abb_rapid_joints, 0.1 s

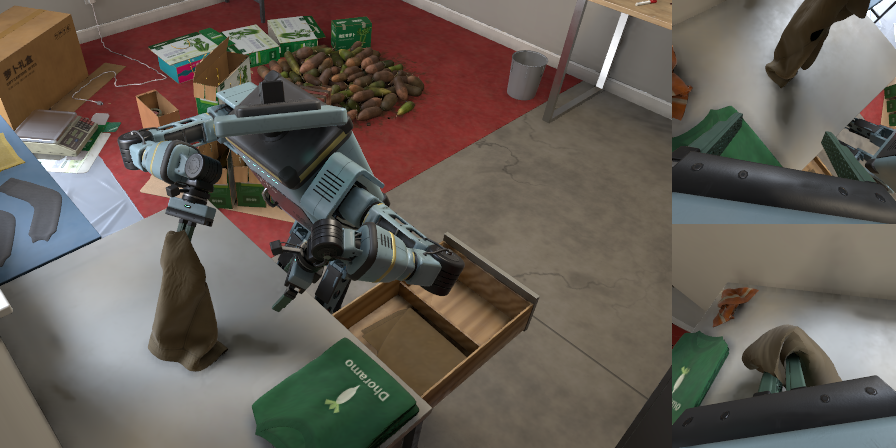R joints 119 8 -74 111 -127 90 -109, 486 97 485, 65 34 -68, 46 -89 0, 6. L joints -15 86 73 125 117 -89 -13, 365 366 484, 28 -41 -87, -78 -62 4, 110. Torso joints 413. Base. Camera 916 1144 1558, -50 -54 -68, -75 66 2
T_ROB_R: MoveAbsJ [118.8,7.8,-73.7,110.5,-126.9,90.3,-109.4], vmax, fine, tool0;
T_ROB_R: g_MoveTo 6.2;
T_ROB_L: MoveAbsJ [-15.2,85.9,72.6,125.4,116.5,-88.7,-13.0], vmax, fine, tool0;
T_ROB_L: g_MoveTo 110.0;
Set_torso [412.9];
Set_base [0.0,0.0,0.0];

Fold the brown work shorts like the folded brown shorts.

T_ROB_R: MoveAbsJ [117.0,9.9,-74.1,114.5,-123.3,93.1,-107.6], vmax, fine, tool0;
T_ROB_R: g_MoveTo 5.1;
T_ROB_L: MoveAbsJ [-15.4,88.4,72.1,126.9,115.5,-88.4,-7.9], vmax, fine, tool0;
Set_base [-0.1,0.0,0.0];
